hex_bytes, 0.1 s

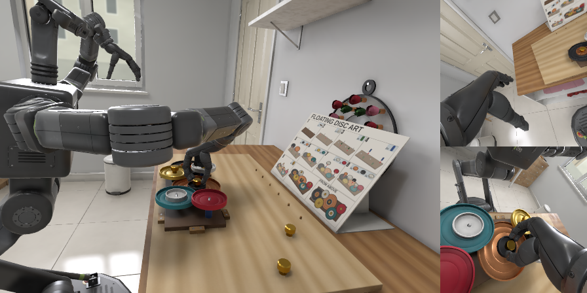R -49 296 668, 0 100 0, -86 0 51, 30, tips 15 24 124, 24 69 125, 7 70 125, -10 40 66, -21 39 59. L -413 24 1061, 0 100 0, -89 0 -46, 96, tips 15 12 123, 21 -106 124, 4 -106 125, -13 -107 122, -28 -104 102. Base. Camera 372, 2 27 96, 100 -7 0

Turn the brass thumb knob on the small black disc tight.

7FA7FA802804804587B0A8008008008008008008008008008008008008008008008017F9801800800800000800800800800800800800800800800800800800800800800800800
